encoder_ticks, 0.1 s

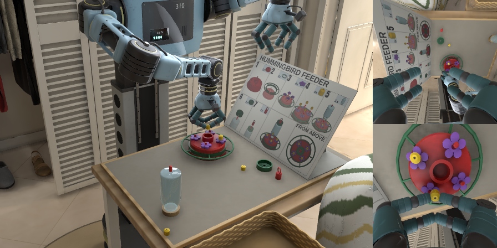R joints 79 4 -110 108 -107 76 36, 271 55 70, 0 -2 -100, -30 -95 2, 8, tips 19 -12 108, 19 13 108, -19 6 105, -19 -6 105. L joints 119 42 -98 101 -66 98 -31, 446 158 378, 0 0 -100, 0 -100 0, 45, tips 19 31 115, 19 -31 115, -19 -31 115, -19 31 115. Torso joints 728. Base. Camera 1225 -672 711, -73 50 -46, 55 83 1
2944,2089,800,3281,825,2909,2463,8,19,-12,108,19,13,108,-19,6,105,-19,-6,105,3406,2526,934,3195,1291,3159,1693,45,19,31,115,19,-31,115,-19,-31,115,-19,31,115,728,0,0,2048

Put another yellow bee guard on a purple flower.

2935,2076,796,3264,814,2894,2444,0,19,-6,104,19,2,100,-19,2,102,-19,-2,102,3406,2526,934,3194,1292,3159,1693,46,18,31,115,19,-31,115,-19,-31,115,-19,31,115,728,0,0,2048
